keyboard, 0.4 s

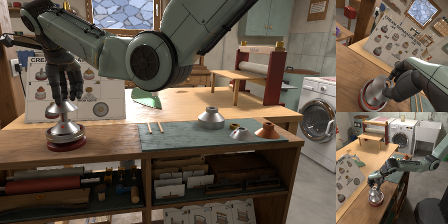R -330 177 702, 0 100 0, -8 0 100, 33, tips 30 37 149, 30 88 150, 5 91 150, -16 92 145. Camera 1199, 0 30 95, 100 -2 0

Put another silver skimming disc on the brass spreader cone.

> f15 s1 x15
